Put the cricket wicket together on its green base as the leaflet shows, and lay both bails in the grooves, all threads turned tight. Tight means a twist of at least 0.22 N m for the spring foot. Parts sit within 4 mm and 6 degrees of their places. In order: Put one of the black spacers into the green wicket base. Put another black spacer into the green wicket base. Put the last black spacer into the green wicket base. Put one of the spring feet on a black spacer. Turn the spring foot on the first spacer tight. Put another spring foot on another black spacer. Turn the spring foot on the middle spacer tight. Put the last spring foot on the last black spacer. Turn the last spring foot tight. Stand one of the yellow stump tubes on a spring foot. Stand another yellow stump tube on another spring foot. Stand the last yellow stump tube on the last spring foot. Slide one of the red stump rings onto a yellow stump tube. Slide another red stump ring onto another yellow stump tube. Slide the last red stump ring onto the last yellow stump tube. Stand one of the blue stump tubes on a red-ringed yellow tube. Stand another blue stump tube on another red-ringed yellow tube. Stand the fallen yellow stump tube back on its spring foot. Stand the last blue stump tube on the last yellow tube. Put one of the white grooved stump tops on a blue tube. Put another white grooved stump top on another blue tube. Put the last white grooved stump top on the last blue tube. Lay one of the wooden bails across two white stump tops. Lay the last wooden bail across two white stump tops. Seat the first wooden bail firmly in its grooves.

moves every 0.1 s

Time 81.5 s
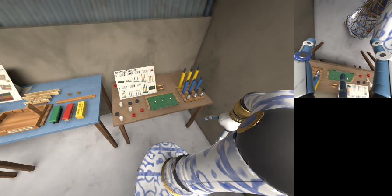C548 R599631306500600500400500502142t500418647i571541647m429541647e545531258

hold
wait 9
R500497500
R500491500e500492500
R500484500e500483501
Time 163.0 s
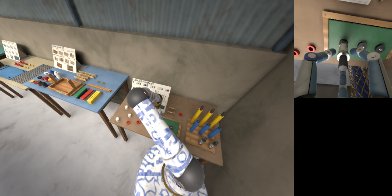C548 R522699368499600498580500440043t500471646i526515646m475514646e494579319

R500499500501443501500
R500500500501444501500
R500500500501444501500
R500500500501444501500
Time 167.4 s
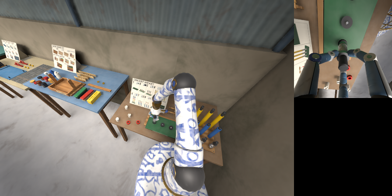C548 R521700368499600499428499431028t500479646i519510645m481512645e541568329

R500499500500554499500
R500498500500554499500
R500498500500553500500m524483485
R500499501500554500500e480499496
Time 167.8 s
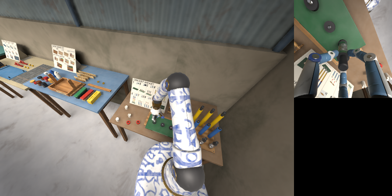C549 R521700368499600499400499503028t500479646i519510645m482512645e534567328

R500499501499554499500
R500498501499553499500
R500499500500554499500i474487485m523482485
R500499500500553499500
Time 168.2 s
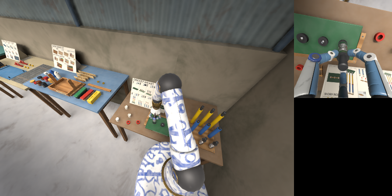C548 R521700368500600499432501574028t500478646i519510645m482511645e526567327

R500498500499553500500
R500499500499553500500
R500499500500554499500
R500499500500554499500
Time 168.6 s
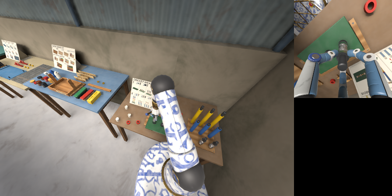C548 R521700368500600499504501600027t500478646i518510645m481511646e519568325

R500499500499554499500
R500499500499553500500e478505495
R500499500500553500500
R500499500500554499500
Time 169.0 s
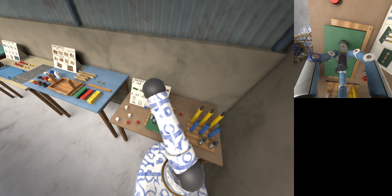C548 R521700368499600499574502568027t500478646i518510645m480510646e510570324

R500499500499554499500
R500499500499554499500
R500499500499554499500t500521489i477487486m525483484
R500499500500554499500
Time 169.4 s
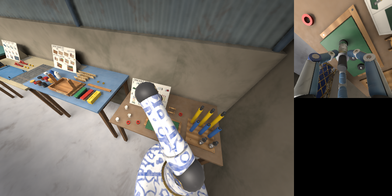C548 R522700368500600498600500495028t500478646i518511645m480510646e502574322

R500499500500553500500
R499499500500554500500
R499499500499554499500e482511494
R499499500499554499500
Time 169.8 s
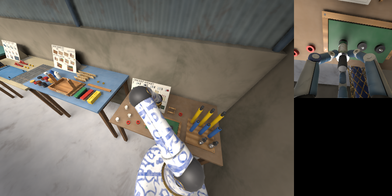C548 R522700368500600498566499425028t500479646i518511645m480511646e496577320

R499499500499553499500i477485485m525483483
R500499500499554500500e486511495
R499499500499553500500e483515494
R499499500499554499500
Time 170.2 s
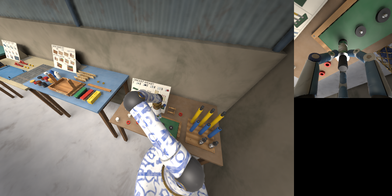C548 R522700368499600498494498400028t500479646i519510646m481511646e489583318

R499499501499550499500
R500499501500532499500e493507497
R500499500500512500500
Rm523481483
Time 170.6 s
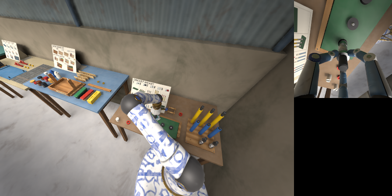C548 R522700368499600499456498410028t500478646i519510646m481511646e486586317

hold
Rt500516493i481489490m518486489
Rt500506498i493496497m507495497
R500499501500497500500t500499500i501500500m500501500
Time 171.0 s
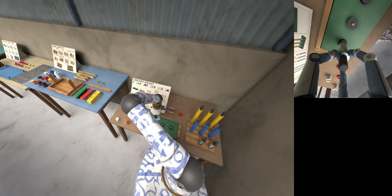C548 R522700368499600499456498410029t500478646i520511646m481512646e486586317

R500499501500492500500t500499500i501500500m499501500
R500499500500485500500t500498500i501500500m499501500
R500500500500468500500t500498500i501500500m498501500
R500500500501452501500t500495500i503502500m496502500e508492503
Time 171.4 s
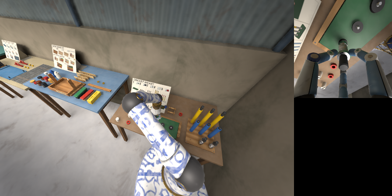C548 R522700368499600498490498401034t500475646i522512647m479513646e488584317

R500500500501445501500i504503500m496502500
R500500499501444501500t500496500i504502500m496501500
R500499500501444501500i502501500m498501500
R501499500501444500500
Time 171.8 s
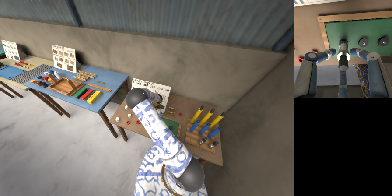C548 R521700368499600498566499425043t500471646i526515647m475515646e493580319

R500500500501444500500e512490504
R500500500501444501500m499500500
R500499500501444501500
R500499500501444501500
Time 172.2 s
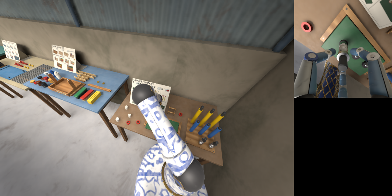C549 R521700368499600499600501498044t500470646i526515647m474515646e499575321

R500500499500444501500e515492504
R500500500500444501500
R500499500501444501500
R500499500501444501500
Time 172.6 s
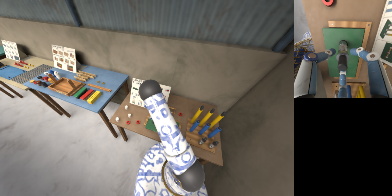C548 R521700368499600499569501572044t500470646i526515647m474515646e506571323

R500500500500444500500
R500500500500444500500
R501500500501444501500
R501499500500444501500
